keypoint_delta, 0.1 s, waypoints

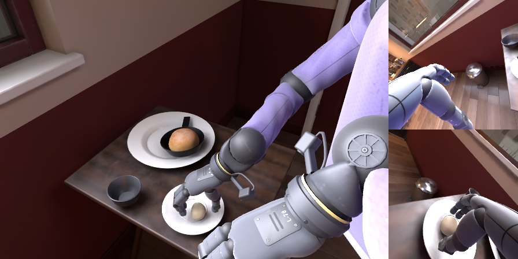R 1 547 403, 0 100 1, -100 0 2, 57, tips 16 4 106, 26 77 107, 7 77 107. L 61 354 178, 0 100 0, 97 0 24, 83, tips 17 11 104, 26 -92 107, 7 -92 107. Camera 1364, -1 62 79, 100 2 0

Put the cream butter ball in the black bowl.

R500503500505501500496500500t500500500i500500500m500500500 L500501500500500500500499500
